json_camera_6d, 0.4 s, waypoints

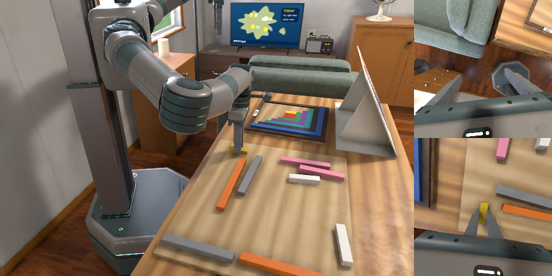R 109 33 1045, 3 86 52, -29 50 -82, 21. L 54 -544 1503, 3 86 51, 7 51 -86, 128. Base. Camera 595, -3 -86 -51
{"right": {"position": [0.109, 0.033, 1.045], "rotation": [0.957, 0.126, -0.261, -0.289, 0.501, -0.816], "gripper": 0.021}, "left": {"position": [0.054, -0.544, 1.503], "rotation": [0.997, -0.063, 0.047, 0.073, 0.508, -0.858], "gripper": 0.128}, "base": [0.000, 0.000, 0.000]}

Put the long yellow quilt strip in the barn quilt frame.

{"right": {"position": [0.111, -0.007, 1.026], "rotation": [0.967, 0.110, -0.231, -0.255, 0.504, -0.825], "gripper": 0.018}, "left": {"position": [0.054, -0.544, 1.503], "rotation": [0.997, -0.064, 0.046, 0.073, 0.509, -0.858], "gripper": 0.128}, "base": [0.000, 0.000, 0.000]}
